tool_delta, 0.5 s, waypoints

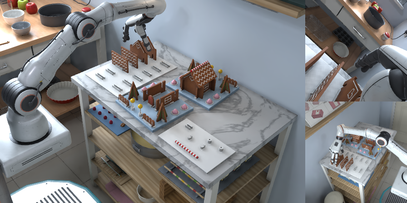R -73 922 1712, 7 99 8, -74 0 67, 136, tips 21 -15 175, 34 149 177, 9 149 178, -14 57 94, -31 56 85. Base. Camera 1031, 1 61 79, 100 -1 0

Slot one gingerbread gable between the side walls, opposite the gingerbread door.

R506497540t500500500i500500500m500500500r500500500l501500500
